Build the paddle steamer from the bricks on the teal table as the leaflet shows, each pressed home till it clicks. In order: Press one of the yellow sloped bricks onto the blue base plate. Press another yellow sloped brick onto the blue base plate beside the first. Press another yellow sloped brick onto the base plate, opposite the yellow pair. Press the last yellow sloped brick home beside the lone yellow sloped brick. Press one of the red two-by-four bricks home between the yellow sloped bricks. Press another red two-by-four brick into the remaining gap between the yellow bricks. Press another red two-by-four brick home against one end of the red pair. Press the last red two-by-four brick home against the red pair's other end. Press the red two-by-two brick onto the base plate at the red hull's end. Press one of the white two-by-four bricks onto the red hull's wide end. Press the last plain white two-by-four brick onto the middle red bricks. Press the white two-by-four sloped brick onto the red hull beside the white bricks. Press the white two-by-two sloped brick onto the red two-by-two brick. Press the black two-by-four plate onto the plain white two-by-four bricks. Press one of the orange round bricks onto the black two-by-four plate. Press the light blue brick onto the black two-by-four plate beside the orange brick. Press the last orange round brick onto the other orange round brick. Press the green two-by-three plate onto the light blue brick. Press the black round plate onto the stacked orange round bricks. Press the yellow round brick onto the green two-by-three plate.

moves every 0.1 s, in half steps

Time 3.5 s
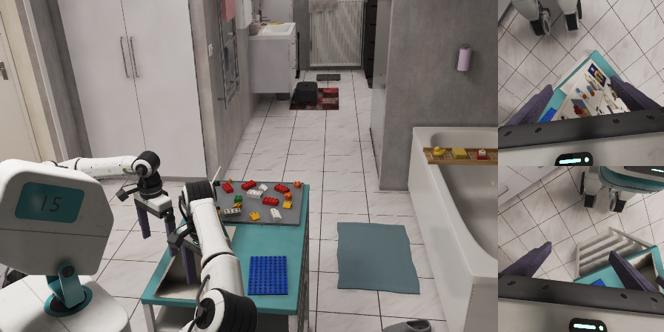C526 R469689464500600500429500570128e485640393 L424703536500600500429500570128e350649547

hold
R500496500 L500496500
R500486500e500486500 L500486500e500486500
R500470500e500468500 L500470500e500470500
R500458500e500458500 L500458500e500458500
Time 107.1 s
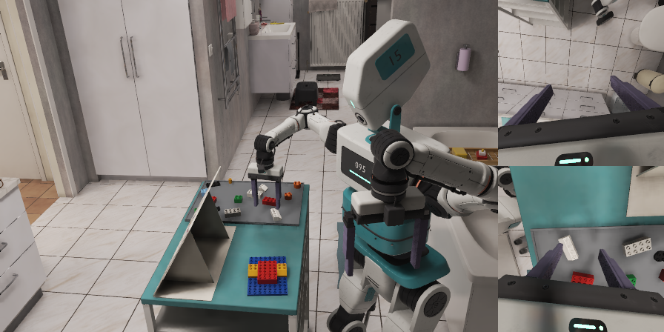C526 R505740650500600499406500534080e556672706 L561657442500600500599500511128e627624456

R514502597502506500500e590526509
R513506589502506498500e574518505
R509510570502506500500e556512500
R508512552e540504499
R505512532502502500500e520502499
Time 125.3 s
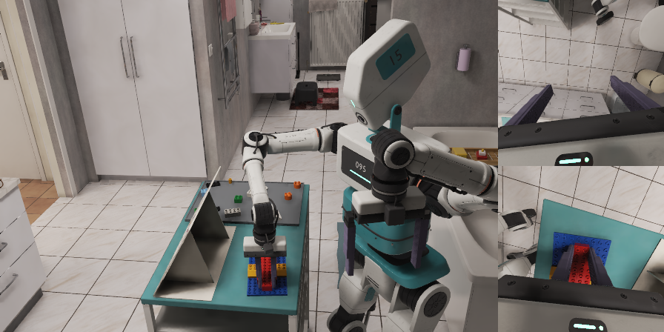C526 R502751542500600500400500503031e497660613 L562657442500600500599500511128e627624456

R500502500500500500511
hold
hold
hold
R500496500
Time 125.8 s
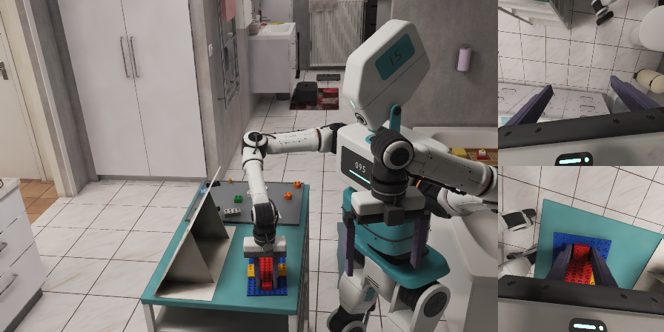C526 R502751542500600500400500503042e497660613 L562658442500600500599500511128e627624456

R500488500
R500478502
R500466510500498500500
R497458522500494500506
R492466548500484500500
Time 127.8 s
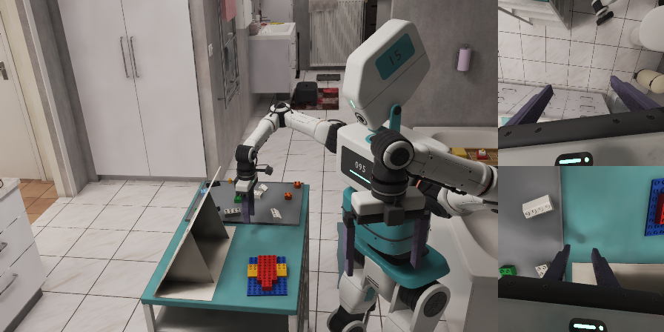C526 R486740629500600499477499403048e524662692 L562658442500600500599500511128e627624456

R453498592502454500500
R447498588502458500500
R445500580502464500500
R447502568502470500500
R458506552502478500500
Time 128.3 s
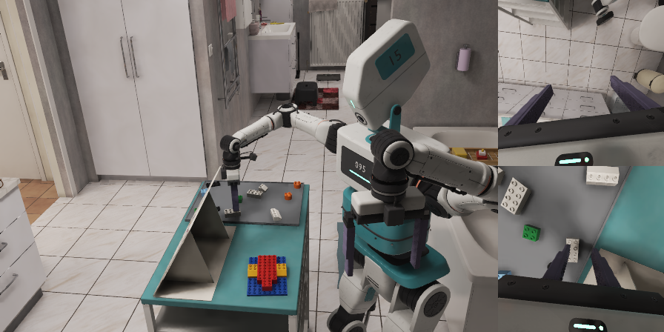C526 R473740651500600500510500401048e531664697 L561658442500600500599500511128e627624456

R471512537502486502500
R483516517500492502500
R494518506
hold
hold
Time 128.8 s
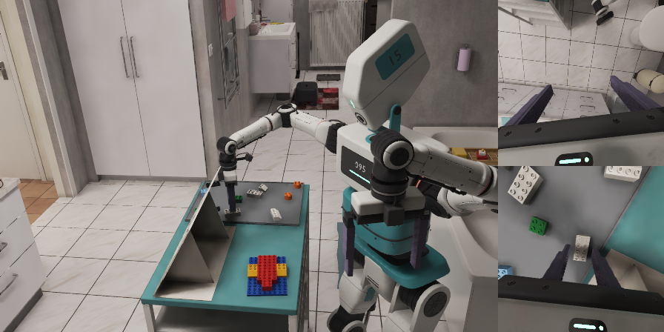C526 R470744654500600500515500401048e531665697 L561658442500600500599500511128e627624456

hold
R500512498
R500526498
R500532500
R500530502500500500460
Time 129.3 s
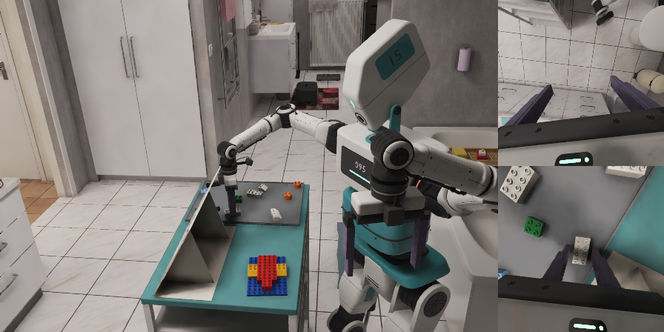C526 R470749654500600500515500401048e530665696 L561658442500600500599500511128e627624456

R500520500500500500460
R500508498500500500460
hold
R500500500500500500469
hold
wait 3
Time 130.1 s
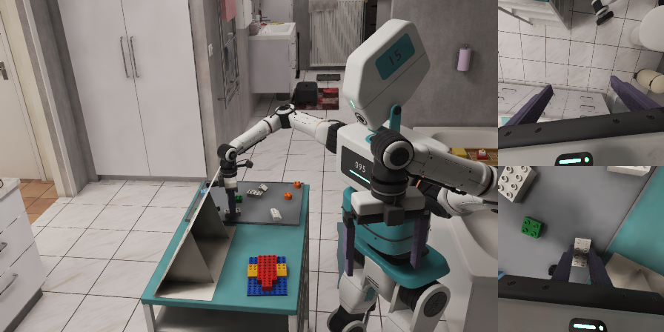C526 R470751654500600500515500401031e530665696 L561658442500600500599500511128e627624456

R500490500
R502478498
R506462492
R513454482
R525456463500502500500
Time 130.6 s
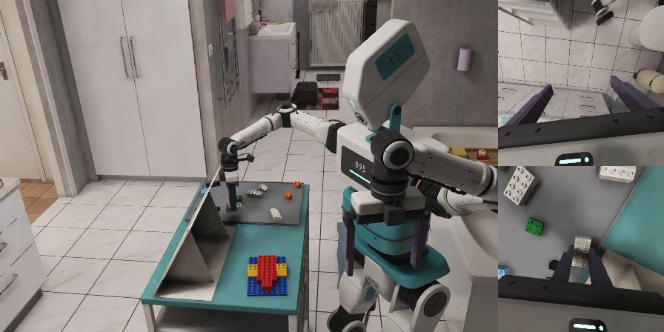C526 R471743652500600500515500401031e531665697 L561658442500600500599500511128e627624456

R540466443500504500500
R547482428500504498500
R547494418500506498500
R545500414500506498500
R541502411500506500500
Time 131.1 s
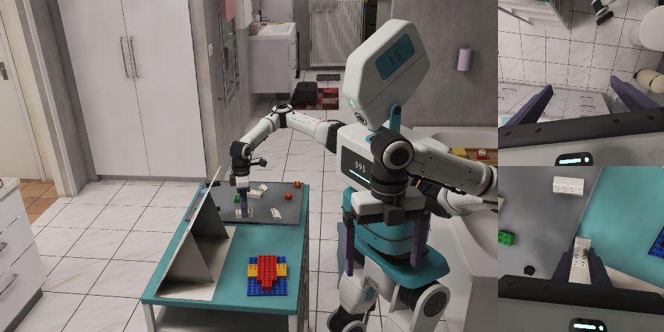C526 R484739630500600501510501401031e526663693 L561658442500600500599500511128e627624456

R537500409498506500500e453484458
R535500407498506498500e446480448
R533500407498508498500e444484440
R531500407498508500500e446484434
R527498405498506500500
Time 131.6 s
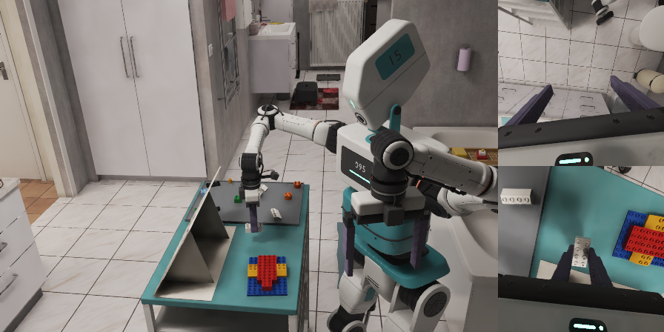C526 R493739604500600500503501400031e511659678 L561658442500600500599500511128e627624456

R527498407498506500500
R527502407498506500500
R525502407498506500500
R525506415500504500500
R523508425500504500500
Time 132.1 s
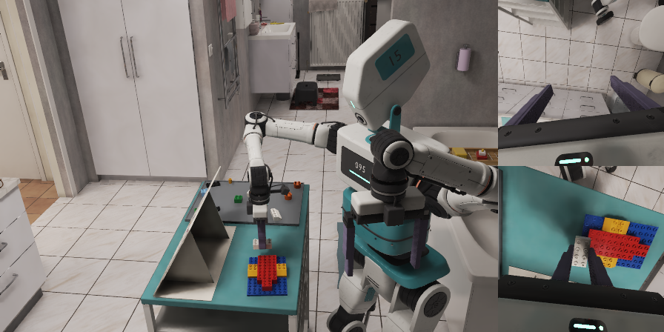C526 R500740580500600501498501400031e499657655 L561658442500600500599500511128e627624456

R518510441
R512510456498502500500
R507510470e495496472
R505512482e497498482
R502510492
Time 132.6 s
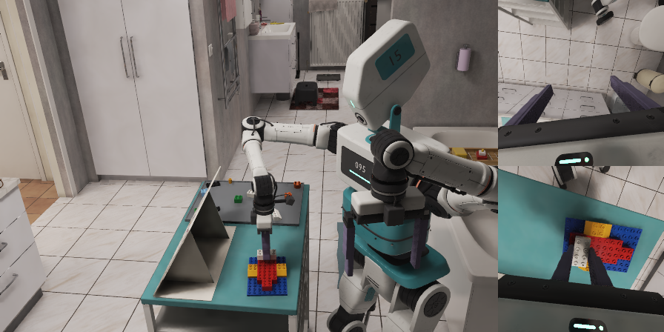C526 R503743570500600500497500400031e496658643 L561657442500600500599500511128e627624456

R500506498
R500504500
hold
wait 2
R500504500
R500508500
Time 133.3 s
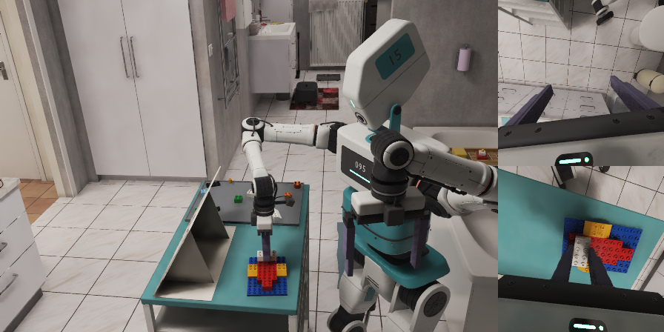C526 R503744570500600500497500400031e496658643 L562658442500600500599500511128e627624456

R500508500
R500508500
R500508500
R500510500
R500514500
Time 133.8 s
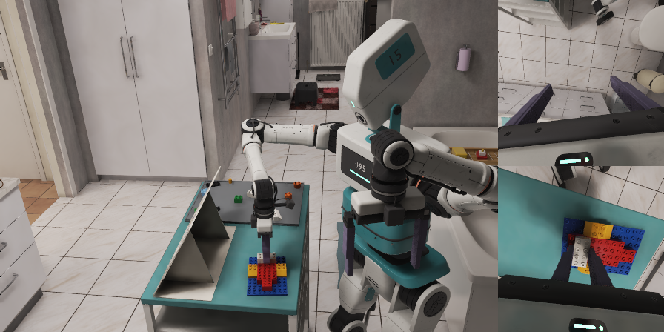C526 R503746570500600500497500400031e496659643 L561658442500600500599500511128e627624456

R500522500
R500530500
R500536500
R500532500
hold
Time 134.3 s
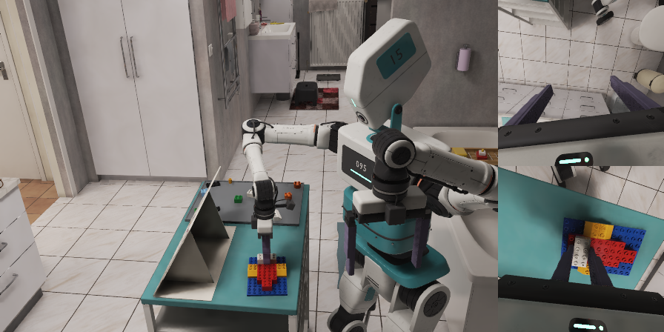C526 R503746570500600500497500400031e495660642 L562657442500600500599500511128e627624456

hold
hold
R500518500
R500504500500500500511
R500502500
hold
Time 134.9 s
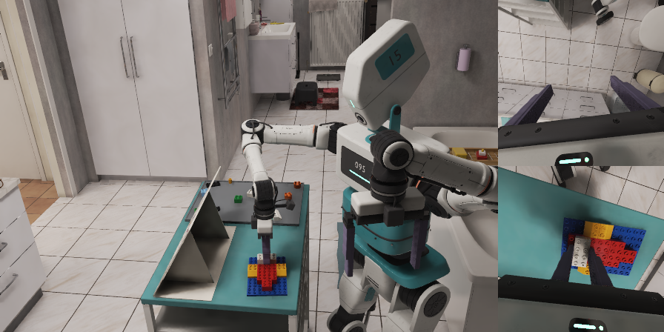C526 R502746570500600500497500400031e495660642 L561658442500600500599500511128e627624456

hold
R500500500
hold
hold
R500490502
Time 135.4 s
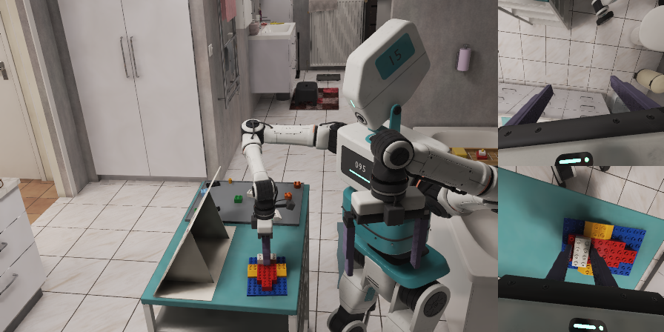C526 R503746570500600500497500400042e495660642 L562657442500600500599500511128e627624456

R500478504
R497466514500504500500
R495458528500510500538
R490458550500518500500
R485466572500526500500
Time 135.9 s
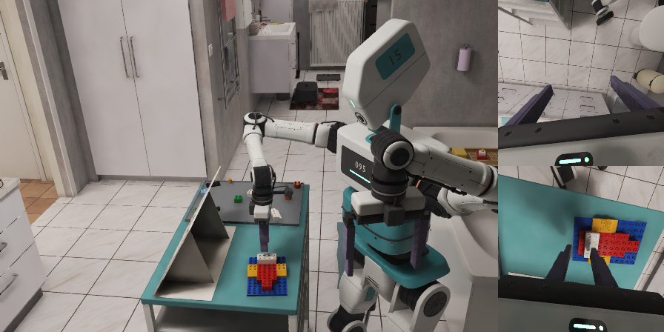C526 R501736579499600500487500401042e497656651 L562658442500600500599500511128e627624456

R483480589500534498500
R480490599500542498500e542500600
R480498603502548500500e549506596
R482502603502550500500e557512594
R484506603502552500500
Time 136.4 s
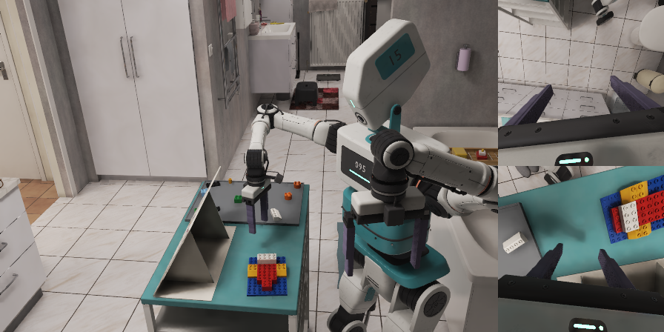C526 R496735606500600499447499415080e510657677 L561658442500600500599500511128e627624456

R484506603502556500500
R486504606502558500500
R486504604500558500500
R490506604502558500500
R492508606502558498500
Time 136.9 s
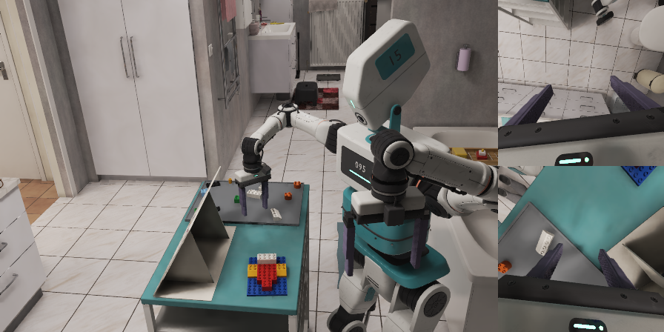C526 R493736635500600500410500456080e531664697 L562658442500600500599500511128e627624456

R492506606502558500500
R494506604502556500500
R498506604502554500500e575528527
R498508604502552500500
R500510604500550500500
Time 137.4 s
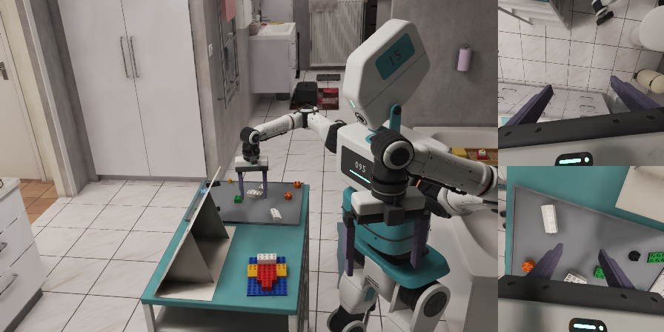C526 R492738664500600499400500507080e553671706 L562658442500600500599500511128e627624456

R500510604502546500500
R500510596502540500500
R501512586502534500500e534514503
R501514570502524500500
R500516552502516500500
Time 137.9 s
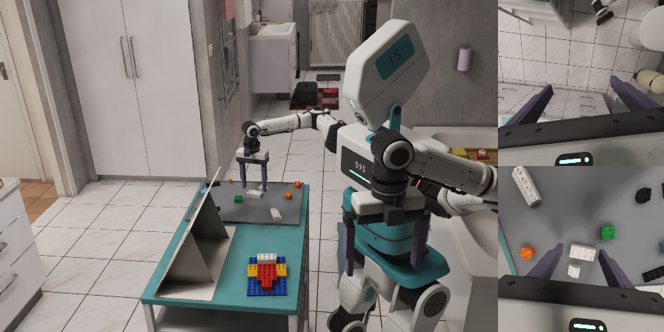C526 R493741687500600500408500538080e565674708 L562658442500600500599500511128e627624456

R501516532502510500500
R499514514
R500508506
R500502502500500500500
hold
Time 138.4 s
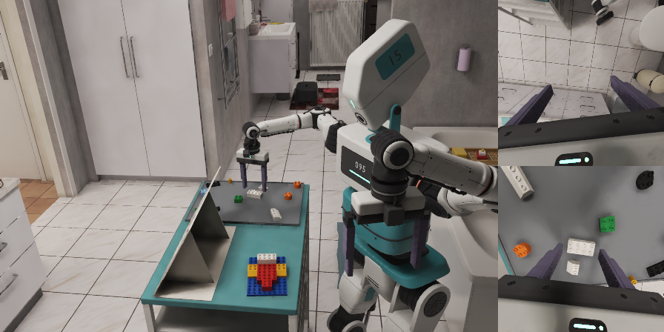C526 R493744690500600500409500541080e566674708 L561658442500600500599500511128e627624456

hold
R500514498
R500526498
R500530500
R500528500500502500460
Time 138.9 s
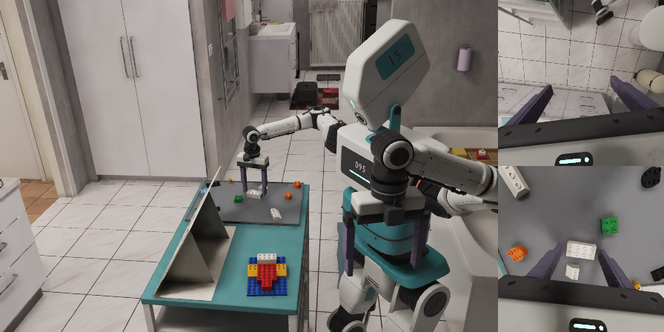C526 R493749690500600500409500541080e565674708 L561658442500600500599500511128e627624456

R500520500500500500460
R500510500500500502460
hold
R500500500500500500460
R500500502500500500490
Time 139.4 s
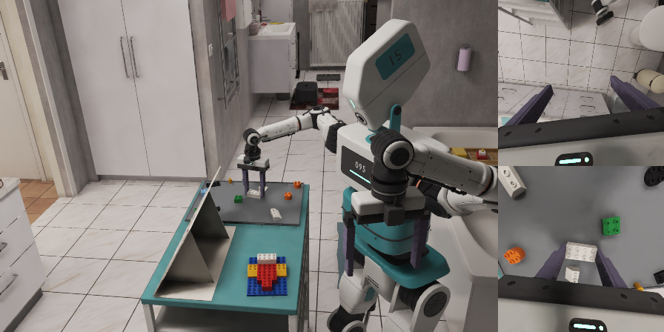C526 R493751690500600500409500541063e565673708 L562658442500600500599500511128e627624456

R500500500500500500490
R500500500500500500490
hold
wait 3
R500490498e498508498
R500478492
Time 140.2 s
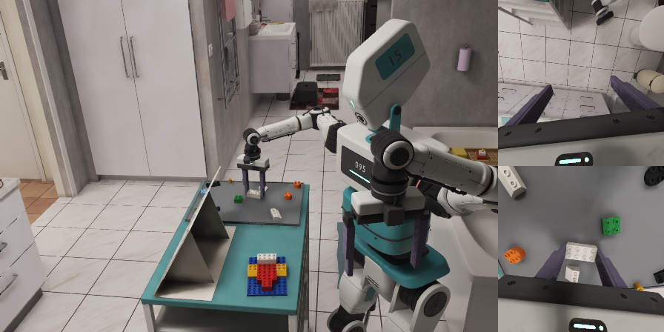C526 R493750690500600500409500541063e566674708 L561657442500600500599500511128e627624456

R503472478500498500500
R505468460
R504468440500496500500
R505474422500494498500e476498499
R507480410500494498500e466498497
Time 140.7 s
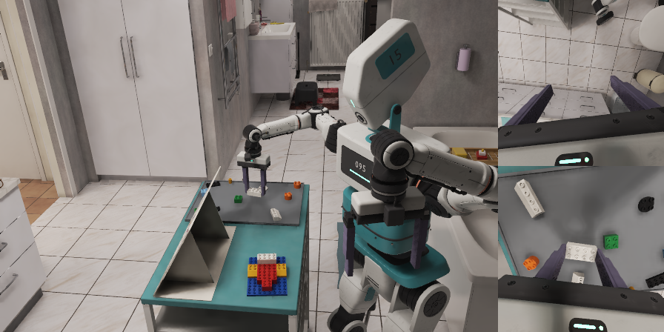C526 R494743679499600500408499539063e563673708 L562658442500600500599500511128e627624456

R508486402500492500500e458494494
R508490400498492500500
R508494400498490498500
R508494400498490498500
R510494400498490500500
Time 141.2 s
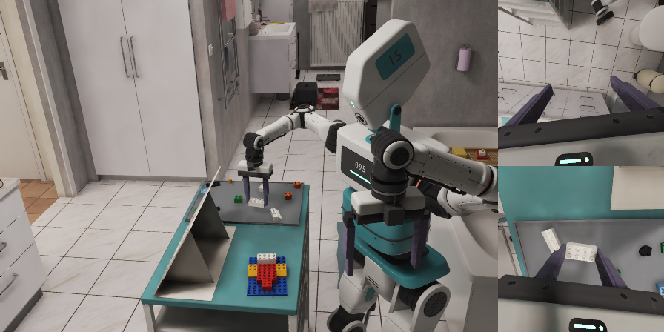C526 R496739650500600501405500531063e547669704 L561658442500600500599500511128e627624456

R510494400498490500500
R508494400498490500500
R508494400498490500500
R508494400498490500500
R508492400498490500500e420468433
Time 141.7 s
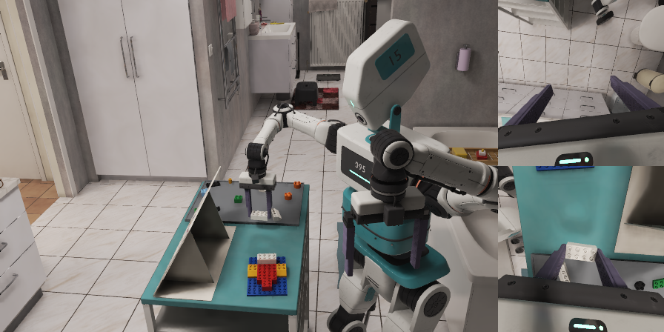C526 R498738622500600500402500522063e524663692 L561658442500600500599500511128e627624456

R508494402500490500500e423466425
R506492402500490502500e429470417
R508494400498490500500
R508492400498490500500
R508494400498490500500
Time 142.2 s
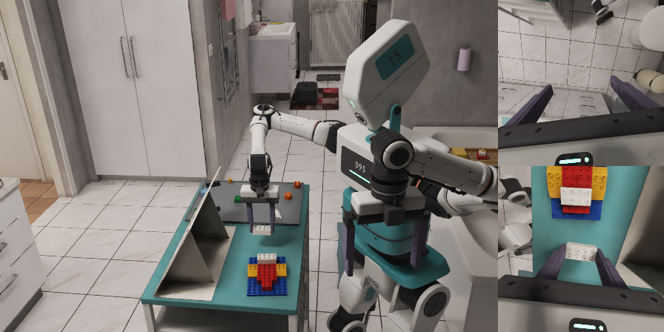C526 R499736598500600501401500513063e505655668 L561658442500600500599500511128e627624456

R508496400498490500500
R508496402498492500500e468490403
R509500410498494500500e477490411
R507502420498494502500
R504504438
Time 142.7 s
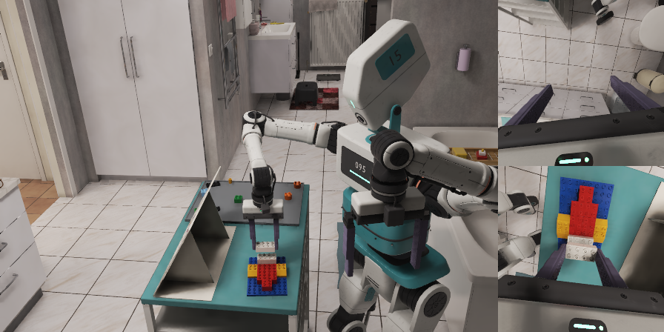C526 R502736570500600501400500505063e496653643 L562658442500600500599500511128e627624456

R504506454498496500500
R501510470
R501512482
R500510492
R500506496
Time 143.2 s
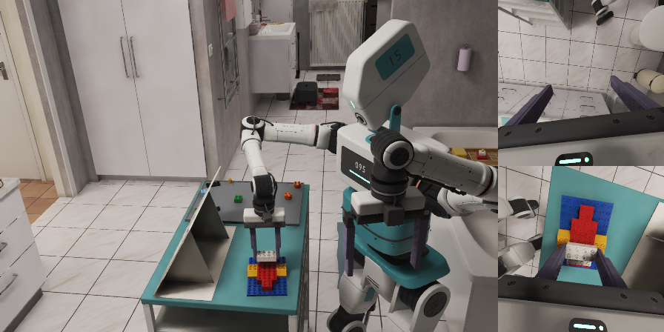C526 R502738562500600500400500503063e495654635 L561658442500600500599500511128e627624456

hold
hold
hold
R498508500
R498516500
R500520500
